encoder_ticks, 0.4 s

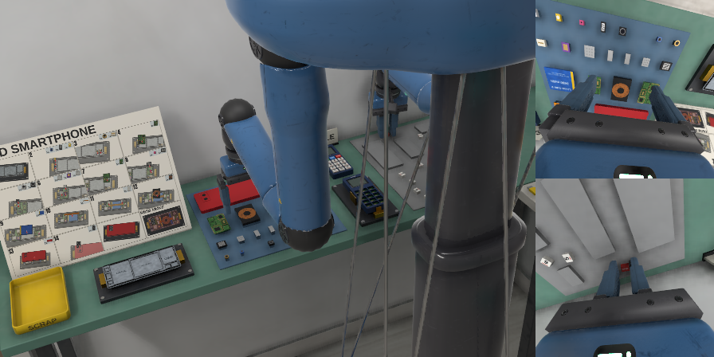R joints 1 23 68 -1 -87 10, 588 -229 18, 6 -1 -100, 19 98 0, 23. L joints 5 -8 119 0 -111 -5, 373 239 82, 0 0 -100, 0 100 0, 94. Torso joints 731. Base. Camera -842 538 1006, 79 -23 -57, -34 -94 -9
2062,2308,2825,2041,1053,2162,23,2100,1953,3404,2048,786,1996,94,731,0,0,2048

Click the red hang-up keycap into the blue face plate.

2062,2308,2835,2041,1043,2162,9,2100,1953,3404,2048,786,1996,94,731,0,0,2048
